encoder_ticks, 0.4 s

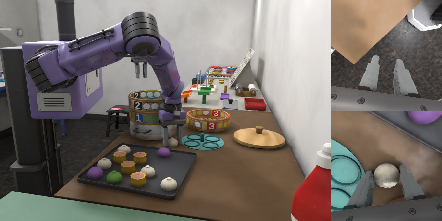R joints 114 15 51 106 -55 -64 -14, 429 -35 906, 0 0 -100, -95 -32 0, 47. L joints 114 114 91 137 41 148 -102, 277 418 1092, 0 0 -100, -92 -40 0, 29. Torso joints 785. Base. Camera 396 -1025 1303, 1 96 -27, 100 -1 0
3351,2217,2627,3253,1423,1324,1883,47,3351,3343,3085,3607,2509,3737,889,29,785,0,0,2048

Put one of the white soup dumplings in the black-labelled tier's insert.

3351,2217,2627,3252,1425,1323,1883,42,3350,3343,3085,3607,2509,3737,889,29,785,0,0,2048
